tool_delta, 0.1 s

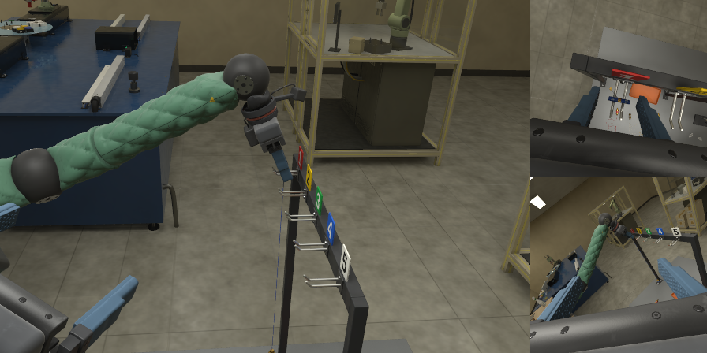R -156 251 343, 28 16 95, 88 35 -32, 110. L 60 449 944, 40 92 4, 11 0 -99, 55. Camera 1838, 2 45 89, 100 -5 0

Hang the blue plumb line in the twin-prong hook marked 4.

R500500500 L499501502500500500500
